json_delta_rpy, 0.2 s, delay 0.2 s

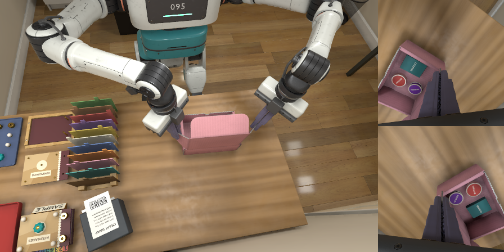R 538 -67 162, 10 16 -98, -71 70 4, 2. L 549 194 162, 9 -17 -98, 78 62 -4, 2. Base. Camera 785 -109 791, -39 12 -91, 18 98 6

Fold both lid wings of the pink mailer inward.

{"right": {"position": {"x": -4.1, "y": 10.4, "z": 0.5}, "rotation": {"roll": -1.0, "pitch": -0.4, "yaw": -12.4}, "grip": 0.01}, "left": {"position": {"x": -5.6, "y": -9.0, "z": 0.6}, "rotation": {"roll": 0.8, "pitch": -0.3, "yaw": 12.2}, "grip": 0.00}}
